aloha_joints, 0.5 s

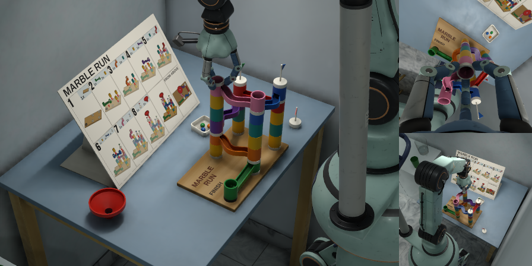R joints -10 4 123 -3 47 97, 352 58 260, -1 -2 -100, 9 -100 2, 28, tips 0 -21 146, 20 11 146, -19 11 146. Torso joints 272. Base. Camera -413 1120 1202, 47 -60 -65, -80 -61 -1
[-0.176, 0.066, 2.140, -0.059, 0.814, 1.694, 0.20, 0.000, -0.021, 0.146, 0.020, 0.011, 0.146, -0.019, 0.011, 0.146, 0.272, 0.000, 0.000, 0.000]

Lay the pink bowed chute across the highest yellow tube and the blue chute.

[-0.177, 0.056, 2.134, -0.058, 0.830, 1.694, 0.27, 0.000, -0.029, 0.146, 0.026, 0.015, 0.146, -0.025, 0.015, 0.146, 0.272, 0.000, 0.000, 0.000]
